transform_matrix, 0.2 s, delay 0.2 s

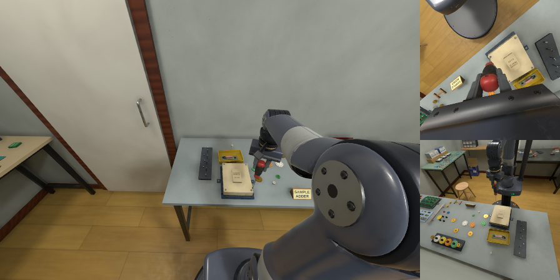R 403 -47 1047, 1 -1 -100, 37 93 0, 31. Base. Camera 26 155 1505, 77 1 -64, 2 -100 0
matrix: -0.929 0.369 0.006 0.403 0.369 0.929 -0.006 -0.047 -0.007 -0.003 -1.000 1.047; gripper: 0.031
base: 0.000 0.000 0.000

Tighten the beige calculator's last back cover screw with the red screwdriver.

matrix: -0.929 0.369 0.005 0.406 0.369 0.929 -0.005 -0.047 -0.007 -0.003 -1.000 1.038; gripper: 0.021
